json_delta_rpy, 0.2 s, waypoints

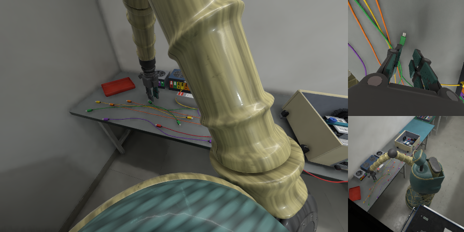R 737 -196 62, -1 -1 -100, 30 -95 0, 29. Base. Head -27 46. Camera 122 -36 527, 62 -31 -72, -45 -89 0

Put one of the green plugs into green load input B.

{"arm": {"position": {"x": -0.7, "y": 9.2, "z": -4.3}, "rotation": {"roll": 0.5, "pitch": -0.2, "yaw": 0.0}}, "head": {"pan": 0.2, "tilt": 0.0}}
